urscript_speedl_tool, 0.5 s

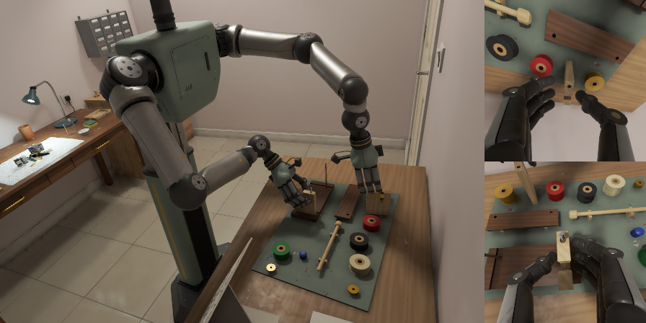R 113 683 866, 56 75 -35, -51 -2 -86, 22, tips 0 -21 145, 23 19 146, 0 18 147, -23 18 147. L 316 636 836, 22 97 -7, 29 0 96, 32, tips 0 26 145, 23 -24 146, 0 -24 146, -23 -24 146. Base. Camera 762, -7 51 86, 99 15 0

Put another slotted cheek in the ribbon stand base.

speedl(in_tool([0.000, 0.000, 0.000, 0.00, 0.00, 0.00]), a=5) # right
rq_move(190) # right
set_thumb([0.000, 0.003, 0.000]) # right
set_index([0.000, 0.002, 0.000]) # right
set_middle([0.000, 0.000, 0.000]) # right
set_ring([0.000, 0.000, 0.000]) # right
speedl(in_tool([-0.009, 0.010, 0.021, 0.00, -0.02, -0.02]), a=5) # left
rq_move(190) # left
set_thumb([0.000, 0.000, 0.000]) # left
set_index([0.000, 0.000, 0.000]) # left
set_middle([0.000, 0.000, 0.000]) # left
set_ring([0.000, 0.000, 0.000]) # left
set_base([0.000, 0.000, 0.000])
